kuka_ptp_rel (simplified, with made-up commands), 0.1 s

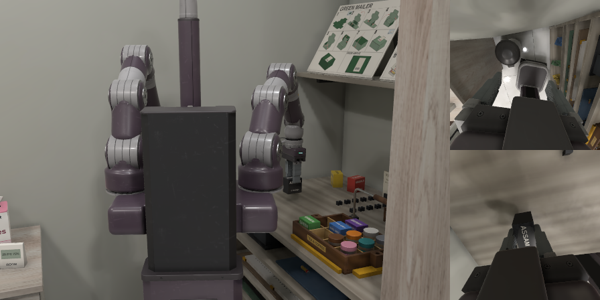R joints 21 36 20 80 0 44 47, 491 -351 91, 0 0 -100, -93 -38 0, 39. L joints -4 16 26 100 0 38 4, 431 162 132, 0 0 -100, 0 -100 0, 94. Torso joints 726. Base. Camera -1270 -67 605, 97 -2 -22, -2 -100 -1

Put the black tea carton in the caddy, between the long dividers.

R: PTP_REL {A1 1.20, A2 -4.04, A3 0.91, A4 3.86, A5 -0.01, A6 -0.80, A7 -5.56}
R: GRIP(36.3)
